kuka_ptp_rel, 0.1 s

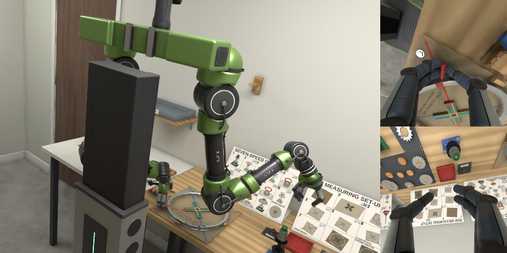R joints 36 7 123 -24 -91 -121, 455 -516 324, 37 -4 -93, 10 99 0, 38, tips 0 -28 145, 12 27 147, -12 27 147. L joints -29 -20 99 -37 -57 -111, 354 127 17, 1 -3 -100, 91 41 0, 6, tips 0 12 145, 12 -12 146, -12 -12 146. Torso joints 795. Base. Camera -752 -694 914, 79 52 -31, 59 -80 16

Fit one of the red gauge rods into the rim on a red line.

R: GRIP(38.6)
L: PTP_REL {A1 -0.13, A2 0.17, A3 -0.20, A4 -0.05, A5 -0.06, A6 0.15}
L: GRIP(0.0)
